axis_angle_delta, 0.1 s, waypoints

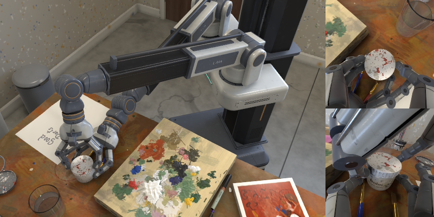R 699 489 24, 63 73 -27, 78 -59 21, 79, tips 0 -35 144, 12 84 141, -12 38 150. L 705 489 55, 6 42 -91, 99 -17 -1, 65, tips 0 42 143, 12 -40 144, -12 -40 145. Camera 586 1023 836, -16 -65 -74, -97 25 -1

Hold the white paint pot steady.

right position: 0.0 -0.1 0.1; rotation: 0.93 -0.15 -0.32 0.2; gripper: 6.5; thumb: 0.0 1.4 -0.3; index: 0.0 0.0 0.0; middle: 0.0 -1.9 -0.2
left position: 0.0 0.0 0.1; rotation: -0.02 0.02 -1.00 3.5; gripper: 7.3; thumb: 0.0 0.5 0.2; index: 0.0 -0.6 0.2; middle: 0.0 -0.5 0.1
